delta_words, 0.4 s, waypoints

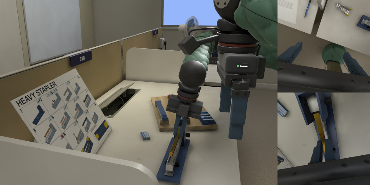R 134 404 837, -17 98 2, 94 17 -29, 8. L 165 190 454, 0 100 0, 16 0 99, 110. Camera 500, 0 30 95, 100 0 0

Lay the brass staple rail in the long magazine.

R away 2 tipaway 0 close 8 L right 0 tipaway 0
